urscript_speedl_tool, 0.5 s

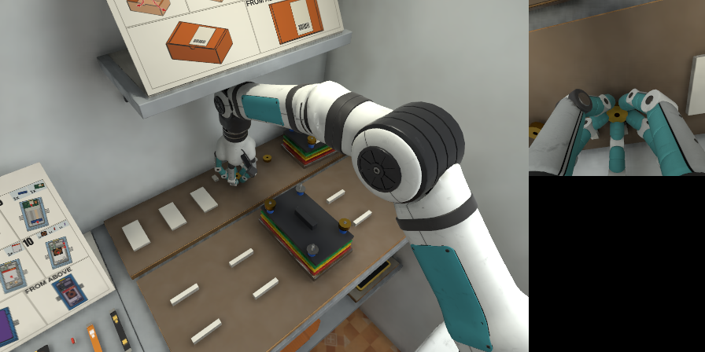R -82 611 619, -5 100 7, -88 -8 47, 20, tips 0 -17 147, 16 -5 146, 11 15 147, -10 15 146, -16 -6 146. Base. Camera 648, -1 70 71, 100 1 0

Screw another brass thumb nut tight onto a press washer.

speedl(in_tool([0.065, -0.104, -0.111, -0.27, -0.17, -0.49]), a=5)
rq_move(247)
set_thumb([0.000, 0.000, 0.000])
set_index([0.000, 0.000, 0.000])
set_middle([0.000, 0.000, 0.000])
set_ring([0.000, 0.000, 0.000])
set_little([0.000, 0.002, 0.000])
set_base([0.000, 0.000, 0.000])
